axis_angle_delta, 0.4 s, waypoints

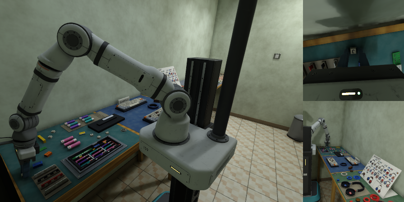R 558 -349 15, 20 2 -98, 6 -100 -1, 25. Base. Camera 529 336 523, -66 -66 -36, -71 70 3

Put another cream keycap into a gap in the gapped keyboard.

position: 0.1 0.0 0.1; rotation: -0.04 1.00 0.00 3.1
base: 0.0 0.0 0.0
